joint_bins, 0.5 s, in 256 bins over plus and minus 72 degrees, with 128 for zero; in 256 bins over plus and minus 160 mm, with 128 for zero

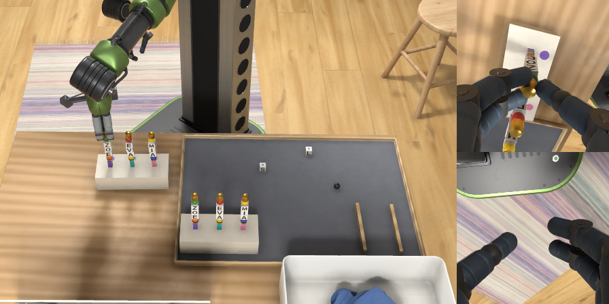R joints -21 -12 37 14 -63 10, 73 -199 641, 0 -1 -100, 100 0 0, 27, tips 0 -23 145, 12 22 147, -12 22 147. L joints 10 43 35 25 -110 41, 635 277 986, -1 0 -100, -65 -76 1, 4, tips 0 11 145, 12 -9 146, -12 -11 147. Torso joints 819. Base. Camera 1330 1181 2102, -54 -42 -73, -63 78 2

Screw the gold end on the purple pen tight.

128 128 128 128 128 128 55 128 128 128 128 128 128 128 128 128 131 118 147 143 138 163 22 128 136 130 128 121 130 128 119 130 128 128 128 128
